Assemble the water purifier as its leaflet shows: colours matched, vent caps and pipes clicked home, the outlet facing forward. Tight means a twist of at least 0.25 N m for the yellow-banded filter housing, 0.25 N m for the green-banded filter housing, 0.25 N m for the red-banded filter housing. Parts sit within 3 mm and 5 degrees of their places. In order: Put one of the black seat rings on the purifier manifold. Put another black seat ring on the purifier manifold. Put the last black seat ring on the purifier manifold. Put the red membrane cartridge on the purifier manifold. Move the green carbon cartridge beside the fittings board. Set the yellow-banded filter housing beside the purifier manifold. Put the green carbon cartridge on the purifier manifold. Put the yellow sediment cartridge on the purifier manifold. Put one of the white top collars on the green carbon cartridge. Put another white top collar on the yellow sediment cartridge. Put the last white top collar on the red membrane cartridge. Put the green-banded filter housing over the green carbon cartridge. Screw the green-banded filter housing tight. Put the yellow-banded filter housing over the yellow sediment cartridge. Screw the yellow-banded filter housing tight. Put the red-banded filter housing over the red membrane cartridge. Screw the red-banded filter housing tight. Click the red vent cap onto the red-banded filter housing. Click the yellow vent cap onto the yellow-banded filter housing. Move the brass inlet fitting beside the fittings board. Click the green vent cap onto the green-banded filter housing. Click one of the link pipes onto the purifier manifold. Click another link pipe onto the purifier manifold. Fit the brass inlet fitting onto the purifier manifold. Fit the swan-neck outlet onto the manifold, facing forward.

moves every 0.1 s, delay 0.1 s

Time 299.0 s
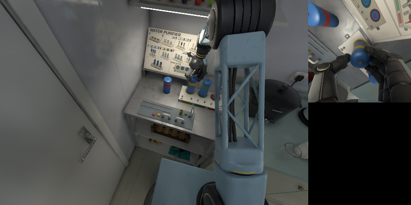C553 R571673433499600499591501541051t500464675i530521675m500538678r470525676e551539341

R504500503500548499500
R504500502500547499500
R504500502500547499500
R504500501500546499500i500496499m500480496r500492498
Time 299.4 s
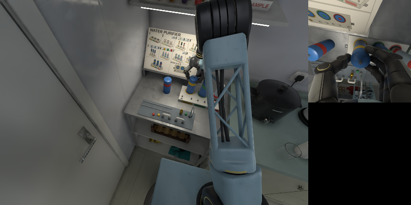C553 R571673434499600499595501470051t500465675i530522675m500539678r470526676e542541341

R504500501500545499500
R503500500500539499500
R503500500500532499500
R502500500500528500500t500526491m500478495r500491497
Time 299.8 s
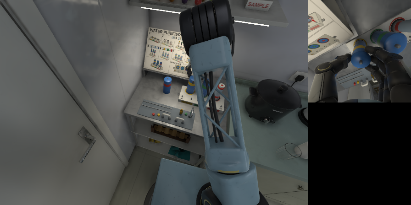C553 R571674434500600500560500420051t500466675i530522675m500540678r470527677e534544342

R502500499500526500500
R502500499500522500500
R501500499500516500500
R501500499500508500500
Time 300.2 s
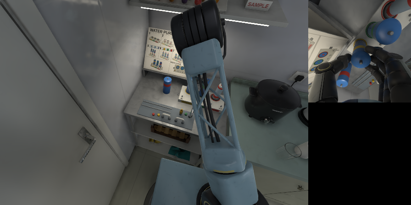C553 R572674434499600500528500404051t500466675i530522675m500540678r470527677e530547342

Rt500525492i500496499m500479496
hold
R500500499500500500500
R500500499500501500500
R500500499500506500500
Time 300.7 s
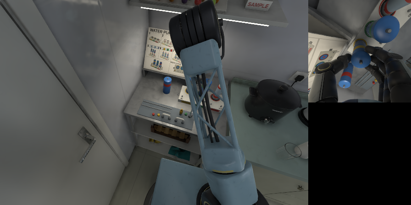C553 R572674434500600500523500403051t500466675i530522675m500540678r470527677e529547343

R500500499500512500500
R500500499500518500500
R499500499500522500500
R499500500500520500500
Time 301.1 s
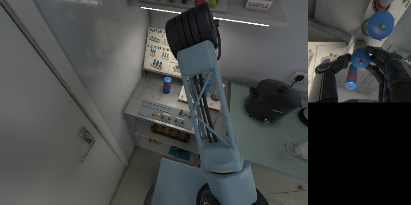C553 R572674434500600500502500400051t500466675i530522676m500540678r470527677e527548343

R499500500500515500500
R499500500500509500500
Rt500523492
hold
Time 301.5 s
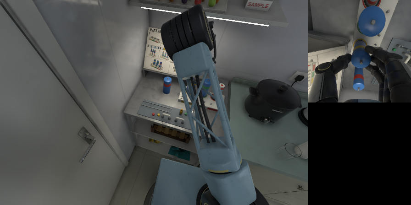C553 R572674434500600500485500401051t500466675i530522676m500541679r470527677e524550343

hold
R498500500500506500500
R498500500500510500500
R498500500500511500500e493504500
R498499500500511501500
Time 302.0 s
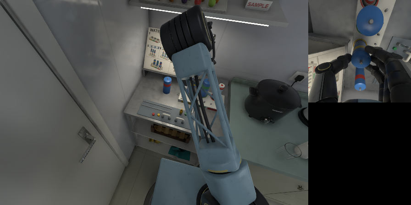C553 R572674434500600499479500402051t500466675i530522675m500541679r470527677e523550344

R498499500500508501500
hold
R498499500501503500500t500522493i500498499
hold
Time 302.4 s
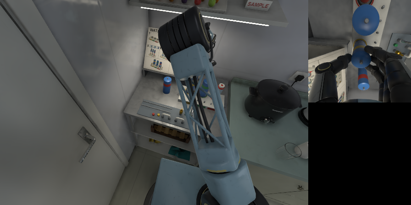C553 R572674434500600499471499404051t500467675i530521675m500541679r470527676e523551344

Ri500499499
Rt500516496m500484497r500493499
Rt500506499i500499500m500494500r500498500
Rt500499500i500500501m500501500r500501500
Ri500501500
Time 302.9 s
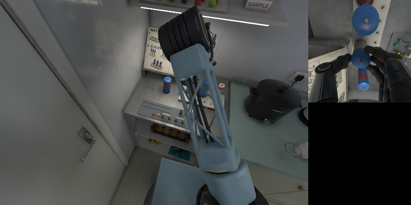C553 R572673434500600500471500404052t500466675i530521675m500541679r470528677e523551344

R497500500t500499500i500502500
Rm500501500r500501500
Rt500498500i500505500m500503500r500503500
Rt500493499i500514501m500507499r500510500
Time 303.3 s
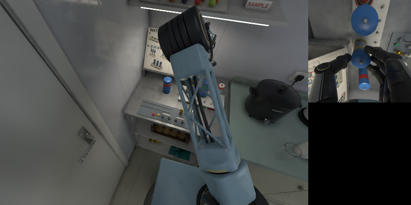C553 R572674434500600500469500405056t500464675i530521675m500543679r470530677e522551344

Rt500487500i500524502m500508500r500516501
Rt500490501i500528502m500506500r500513501
Rt500494501i500516502m500502500
Ri500504500m500499499r500502500
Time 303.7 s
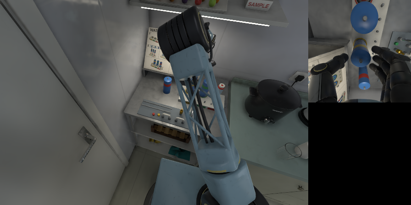C553 R571673434500600500469500405073t500454676i530546678m500550679r470544678e522551343

R500498500i500497500
R500491500m500498500
R501484500m500498500
R501482499504500498500m500497500
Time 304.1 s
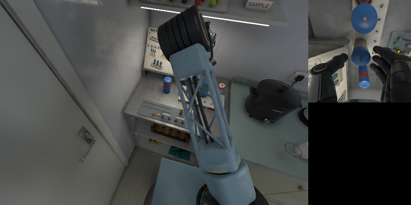C553 R571671434499600500469500405072t500453676i530546678m500549678r470545678e522550343

R500485499508499497500m500497500
R496486498510497496500
R493486499511493494500
R486490500509484493500
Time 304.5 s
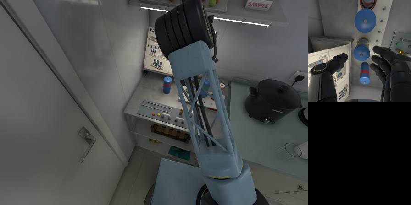C553 R571664434504599512472513405070t500453676i530545678m500546678r470545678e520543336

R479494501506477491500
R476499503503472490500
R473501504500470490500
R474502504498470490500
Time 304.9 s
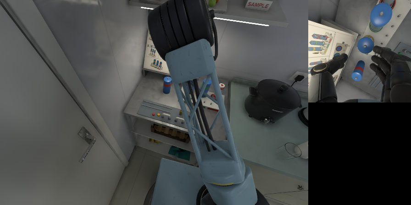C553 R562662435510597523511522403069t500453676i530545678m500546678r470545678e517537327

R474503504497470490500
R474503503496470491500
R474503503495471491500
R474503504494471492500
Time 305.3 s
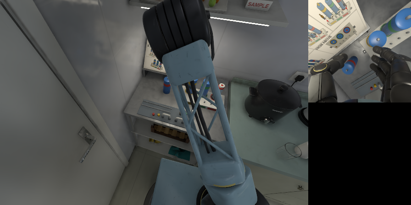C553 R550663436514596523556512418069t500453676i530545678m500546678r470545678e514536325

R474503504492470493500
R475503504491470493500
R475503504490471494500
R475504505488472496500
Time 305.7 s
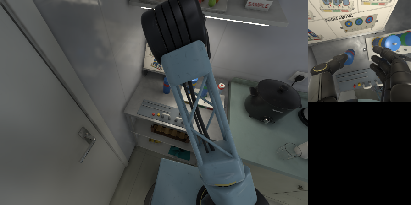C553 R539665438516597518587495451069t500453676i530545678m500546678r470545678e513538326

R477506505485473499500
R480509505481475503500
R484511505477480506500
R489513506476487509500
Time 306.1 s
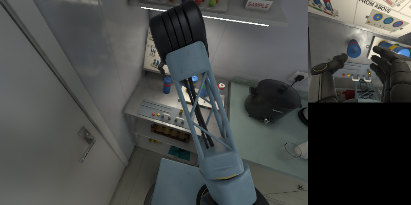C553 R529668439513599499599487491069t500453676i530545678m500546678r470545678e516544335

R494514505476493510500
R498512503480497508500
R500509502486500506500
R500505500492501504500
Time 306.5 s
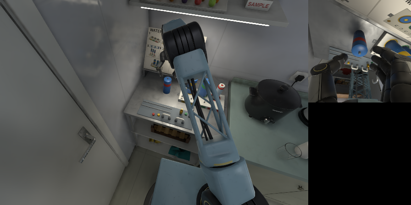C553 R526673440504595469600498504069t500453676i530545678m500546678r470545678e524563352

hold
hold
hold
R503510499
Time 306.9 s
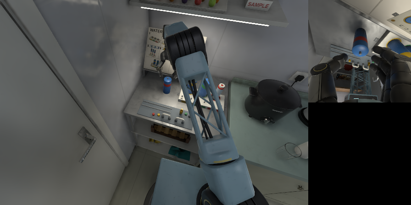C553 R526674440501594465600500503069t500453676i530545678m500546678r470545678e527568356

R504520499
R503526499
R501526500
R500521499
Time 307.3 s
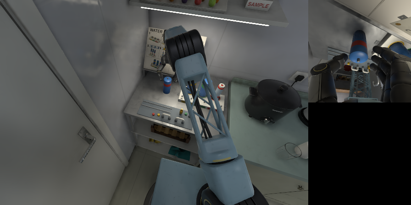C553 R527682440501594465600500503069t500453676i530545678m500546678r470545678e527571358

R500514499
R500506500
hold
hold
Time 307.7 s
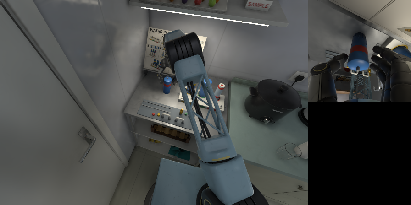C553 R527688440501594465600500503069t500453676i530545678m500546678r470545678e527574359

hold
Rt500504500i500497500m500497500r500497500
Rt500507500i500493500m500493500r500493500
Rt500510500i500490500m500490500r500490500
Rt500511500i500489500m500488500r500489500
Rt500506499i500499500m500499500r500499500
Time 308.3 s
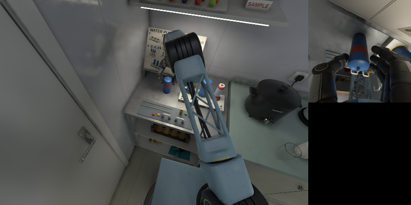C553 R527688440501594465600500503059t500458676i530540678m500540678r470539678e527574359

Rt500515496i500497499m500495499r500497499
Rt500526491i500492497m500488496r500492497
Rt500526491i500489497m500483496r500489497
R500498500t500527491i500486497m500473494r500486497
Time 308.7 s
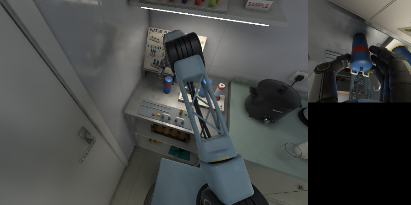C553 R527688440501594465600500503052t500466675i530533677m500542678r470533677e527574359

R500493500i500487498m500470493r500487498
R500491500t500524492m500470493
Rt500523492i500490498r500491498
R500498500t500522493i500492498m500473494r500493498
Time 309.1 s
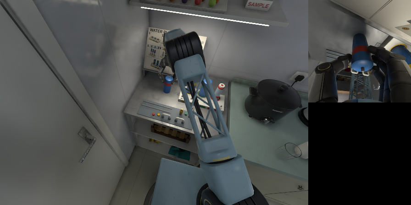C553 R527686440501594465600500503051t500468674i530529677m500542678r470528676e527573359

Rt500520494i500493498m500476495r500494499
Rt500518495i500494499r500495499
R504497496501497501500t500517496i500495499m500477495r500496499e498493496
R509492488502491504500t500516496e500479490
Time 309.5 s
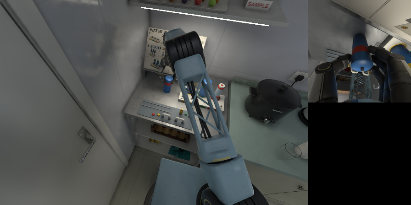C553 R527685440501594465600500504051t500467675i530529677m500541678r470528677e527573359

R516486479504484506500t500516496i500496499m500478495r500497499e501464481
R523481472506477507500t500515496i500497499m500479496e506452474
R526479467507473508500t500514496m500480496r500498500e513447469
R528477466507471508500r500499500e519447466
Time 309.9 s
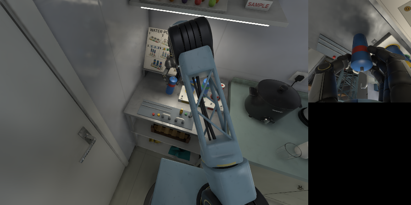C553 R535680430501596472594509532052t500466675i530529677m500541678r470528677e528559351

R530476466507470507500
R530476468507469506500
R531476469507468505500
R533475472507468504500
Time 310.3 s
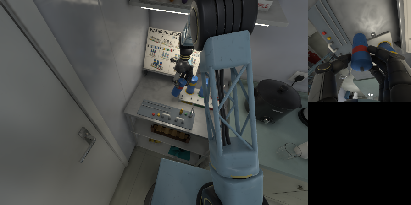C553 R548670416501599484569511572052t500466675i530529677m500541678r470528677e538536336

R534475475507467503500
R534476478507467503500
R535477481507468502500
R537476485507468500500
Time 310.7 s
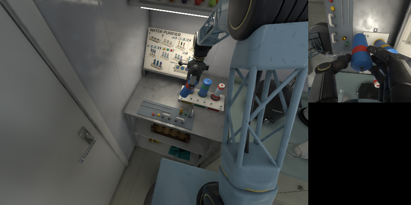C553 R563659406501600496525503597052t500466675i530529677m500541678r470528677e551521319

R537476489506467499500
R538477494506467499500
R540477499507468498500
R541477504507469497500
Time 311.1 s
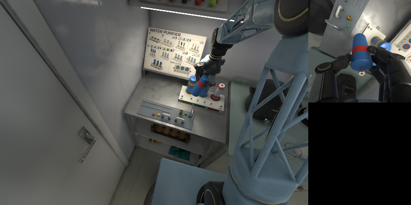C553 R580649402502600508475493597052t500466675i530529677m500541678r470528677e562513306

R541478508507469496500
R541479513507469495500t500513497r500498499
R542480515507469494500
R543481515507470493500
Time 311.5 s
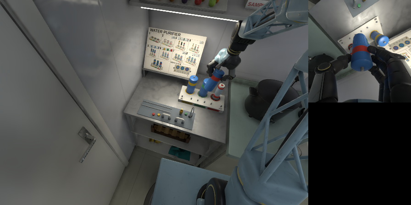C553 R598640407502598519433487573052t500466675i530529677m500541678r470528677e571510299

R542484515507470492500
R538489514507473492500
R532497511506478493500
R520508507504486495500
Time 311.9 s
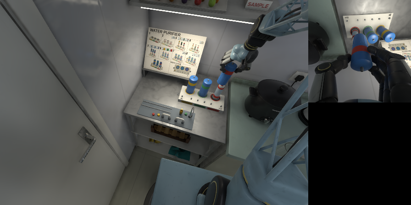C553 R615634414502595530408491537052t500466675i530529677m500541678r470528676e581511297

R509519503502493498500
R502524501
R500522500
R500513500
